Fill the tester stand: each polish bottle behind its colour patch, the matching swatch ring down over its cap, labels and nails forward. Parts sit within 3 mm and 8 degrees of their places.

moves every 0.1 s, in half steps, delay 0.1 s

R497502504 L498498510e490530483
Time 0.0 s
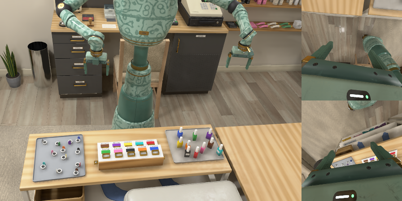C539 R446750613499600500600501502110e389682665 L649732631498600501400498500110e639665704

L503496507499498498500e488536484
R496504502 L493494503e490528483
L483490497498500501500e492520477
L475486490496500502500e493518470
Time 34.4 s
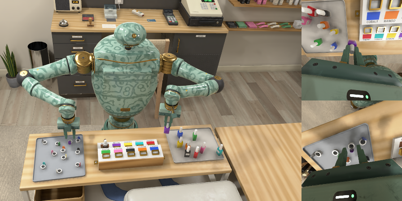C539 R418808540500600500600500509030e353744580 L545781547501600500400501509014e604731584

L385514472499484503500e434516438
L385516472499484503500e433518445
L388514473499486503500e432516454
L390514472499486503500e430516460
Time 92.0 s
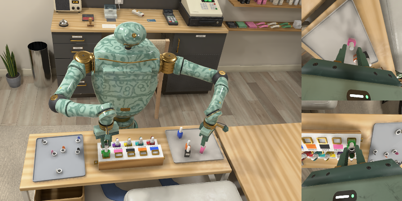C539 R471783505500600500408500461022e404747539 L601799536500600500443500418032e616735608

R497544504 L496518502
R496536502
R496520502
hold
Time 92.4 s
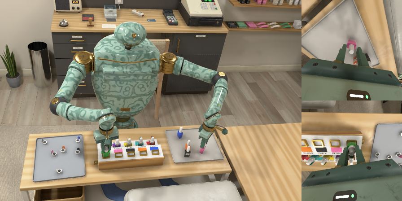C539 R471790505500600500408500460022e404753541 L601803536500600500443500418032e616737607

hold
R496502502
R496502502500500500512 L496500502500500500468
hold
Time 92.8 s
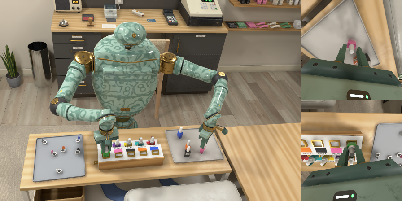C539 R471791506500600500408500460024e404753541 L601803536500600500443500418029e616737608

hold
L495500504
R496490502 L495488504
R497466504 L495464503
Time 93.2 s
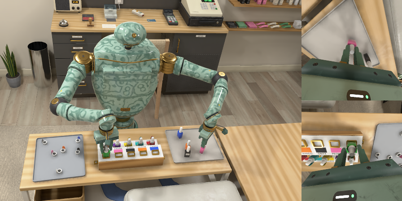C539 R471790506500600500408500460034e404753541 L601803536500600500443500418014e616737608

R489442505499498498500 L488436499500504500500
R474428506500496500500 L474416497500506500500
R449442508502492499500 L452414492502508499500
R420480513502490499500e468490508 L430426487502512499500
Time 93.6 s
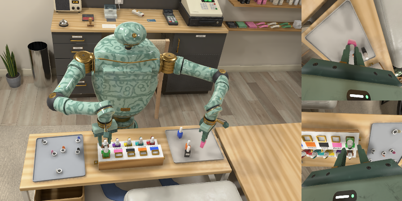C539 R468777506500600499409500459034e402745540 L598788536500600499441499419014e616733608

R401516515500486500500 L412444482500514500500
R397536515500482500500 L399460479500516500500
R399542516502480499500 L397472478500518500500
R399546516503480501500 L395480478500518500500
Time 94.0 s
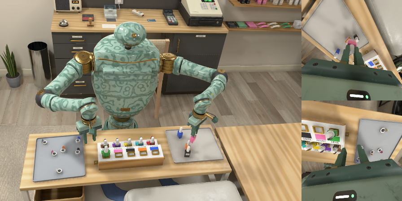C539 R448780509500600499414500448034e386747546 L579777531501600500433500426014e612727598

R401546515501480502500 L394486477501520502500
R401544515500478500500 L394490477501522502500
R401544515500478500500e471532538 L394494477500522500500
R402546517500478500500 L394496477498522501500
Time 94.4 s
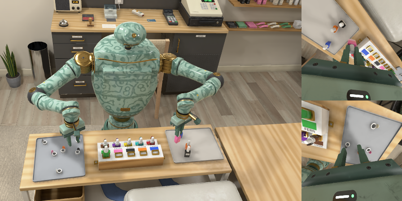C539 R427789512500600499424500435034e372754558 L558775526500600501422501437014e603724583

R404550516501480502500 L394496477498524501500
R406554515501482502500 L394496477498524501500
R418558514500484500500 L393494475500522500500
R442562512502486499500 L394494477500522500500
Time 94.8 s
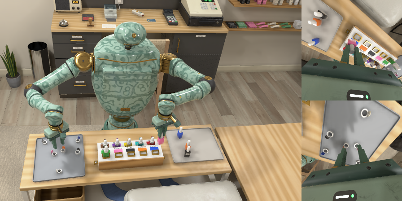C539 R408799515500600500434500425034e362760572 L535774521501600500412501452014e589722570

R464554508500490500500 L394496477498522501500e438516463
R485538505 L396498476498522501500e436520466
R495520503500498500500 L398498475498520501500e431518470
L396496476498518501500
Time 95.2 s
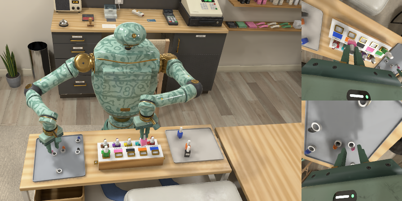C539 R402808516500600500439500421034e360764579 L513773516501600501406501467014e570722560

R495506504 L396504476498516501500
L399518477498514501500
L413532479498512501500
L438546485498510501500
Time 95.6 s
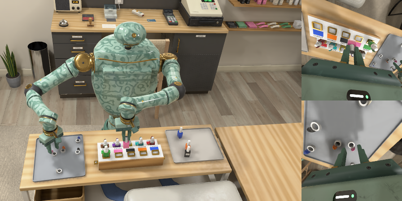C539 R402808516500600500439500421034e360764579 L491775511501600501403501478014e548724555

L465548492498506501500
L487536495
L497520499
L498508501500502500500
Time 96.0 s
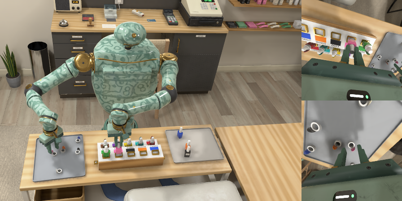C539 R402808516500600500439500421034e360764579 L485783509500600500402500481014e539730554

L498502501
L498502501500500500500
hold
hold
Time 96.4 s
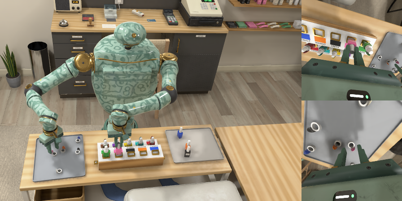C539 R402808516500600500439500421034e360764579 L485784509500600500402500482014e539731554

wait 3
R497506504 L500500500
R497508504
hold
hold
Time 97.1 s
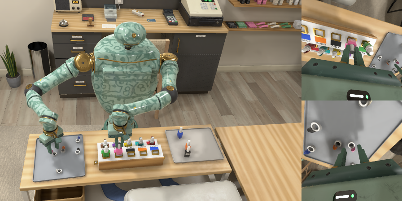C539 R402808516500600500439500421034e360765579 L486784509500600500402500482014e539731554

hold
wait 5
R498510501500490500500 L496506502
R500520500500480500500 L496510502
R501532502500484500500 L496512502
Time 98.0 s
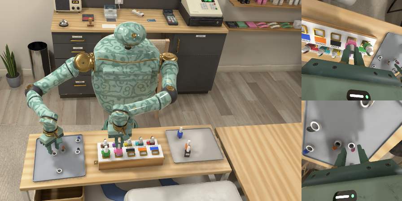C539 R402809515500600500443500418034e361765579 L486784509500600500402500482014e539731554

R497540504e526532485 L496514502
R495532503 L496516502
R495522503 L498516501
L498512501
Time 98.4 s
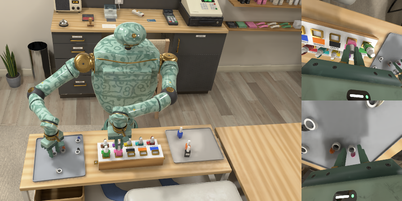C539 R402815515500600500447500415034e363770580 L485787509500600500402500482014e539733554

L498508501
hold
R497506504501500497466 L496504502500500500518
hold
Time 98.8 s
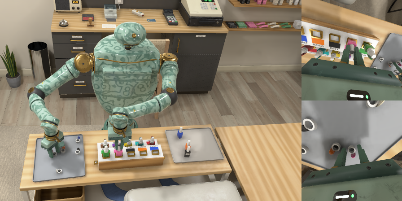C539 R403816515500600500447500415034e363770580 L486788509500600500402500482014e539734554

hold
hold
R497492504500502500500 L498486501
R499468503500504500500 L497460499
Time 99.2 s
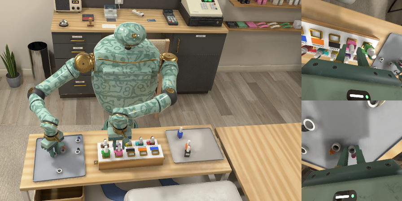C539 R403816515500600500447500415022e363770580 L486789509500600500402500482032e540734554

R510444502500508500500 L509440505
R529428502500512500500 L535428513500502500500
R550424499502516499500 L566442518500504500500
R565430498501522497500 L590472522502504499500
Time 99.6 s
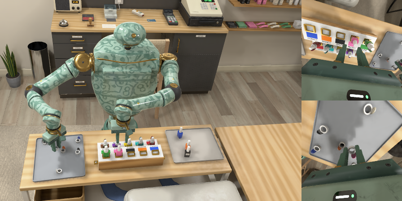C539 R408802515500600500442499419022e362764576 L491775510500600499401500483032e544727554

R578438497499526498500 L602498525502504499500
R584448496499528498500 L605512526502506499500e624526530
R590456493501532497500 L604520529502506499500
R592462494501534497500 L606522528502506499500
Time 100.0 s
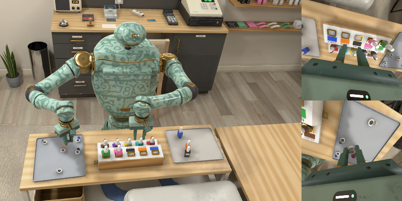C539 R425788513500600499427499432022e368756563 L513775515500600500401499487032e565725558

R594466494501536497500 L606522528502506499500
R596468493499536498500 L604522529502506499500
R597470494499536498500 L604522529501506497500
R598470496499536498500e609462436 L606522528501506497500e587536568
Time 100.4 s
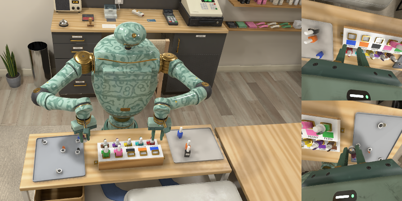C539 R447780511500600500412500453022e380748550 L536779520499600500400499491032e585730567

R597472494501536497500 L606520528502506499500
R598472492501532497500 L604520529502506499500
R599476494499530498500 L603522527499506498500
R599486495499528498500 L600526526499506498500
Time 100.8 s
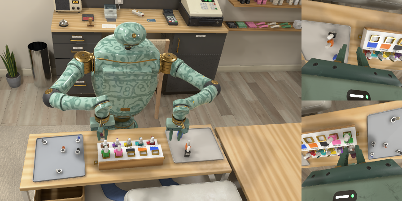C539 R468774510500600501403500477022e397740540 L559784525500600500400500496032e600734580

R586506495499524498500 L589534525
R562532495499518498500 L567546520502502499500
R534542497499514498500 L541544512
R511534499498508496500 L516532506499502498500
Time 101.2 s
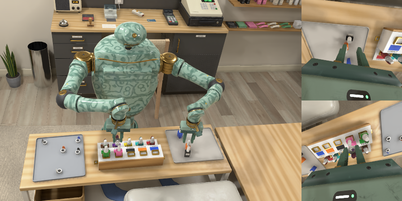C539 R485777508499600501400499493022e414737536 L577792530500600500400500498032e609739593

R499520503498504496500 L499518503
hold
R497504504500500500500
hold
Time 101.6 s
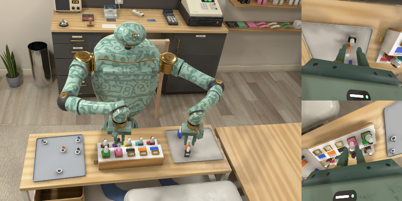C539 R486780508500600500400500496022e415740536 L578795530500600500400500499032e610741595

hold
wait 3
R495500503 L495498503
hold
hold
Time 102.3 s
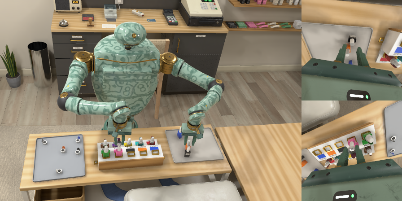C539 R486780508500600500400500496022e415740536 L578795530500600500400500499032e610741594

R496500502
hold
L496500502
R497506504500504500500 L497506493
R498512501500506500500 L496514486
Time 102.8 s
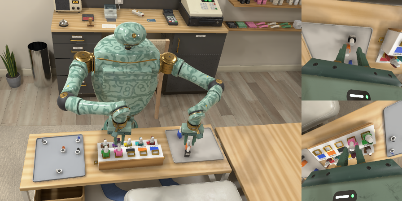C539 R486780508500600500400500496022e415740536 L578795530500600500400500499032e610741594

R498520501 L498526490
R496528502 L496534497
R497536504499502498500e538530502 L496528502500500500500
R496542502 L495518504
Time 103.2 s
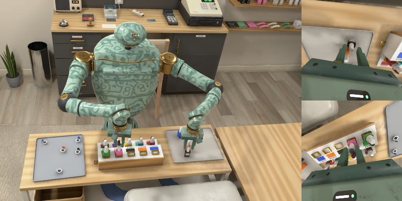C539 R486784508500600500400500499022e416742537 L578801527500600500400500499032e609744593

R495534503500500500500 L496508502
R496520502
R497510504
hold
